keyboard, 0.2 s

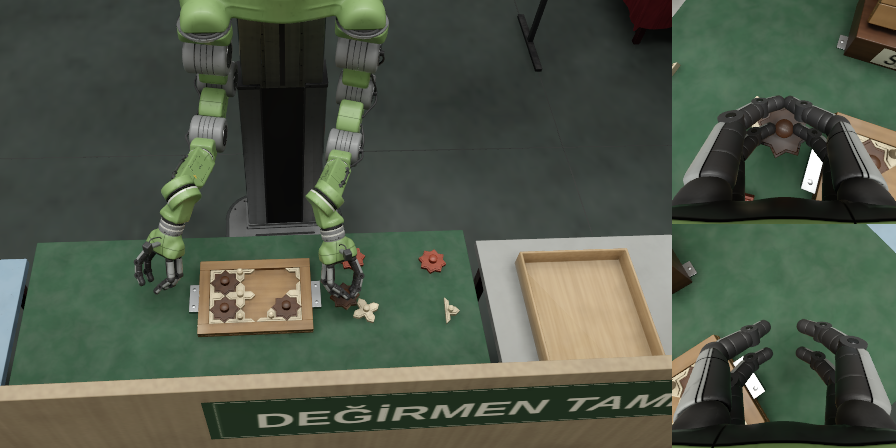R -376 1566 889, -30 79 -54, -87 0 49, 28, tips 18 -22 146, 18 22 146, -18 22 146, -18 -22 146. L 110 1576 882, 26 74 -62, -92 0 -38, 0, tips 18 6 146, 18 -7 146, -18 -17 147, -18 19 147. Base. Camera 1674, 4 82 57, 100 -5 0

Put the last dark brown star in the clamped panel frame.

L> a46 f3 w19 e1
